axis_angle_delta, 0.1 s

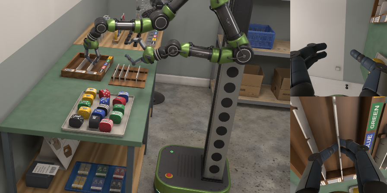R 684 -21 42, -13 1 -99, -99 1 13, 0, tips 0 -7 144, 12 7 146, -12 7 146. L 441 222 233, 99 -6 16, 17 11 -98, 55, tips 0 37 135, 12 -35 135, -12 -36 136. Base. Camera 158 1987 845, 9 -89 -44, -99 -13 7

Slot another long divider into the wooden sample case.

right position: 0.0 0.0 -0.6; thumb: 0.0 1.7 -0.9; index: 0.0 -1.7 -0.8; middle: 0.0 -1.5 -0.7
left position: 0.0 0.0 0.0; gripper: 5.5; thumb: 0.0 0.0 0.0; index: 0.0 0.0 0.0; middle: 0.0 0.0 0.0
base: 0.0 0.0 0.0
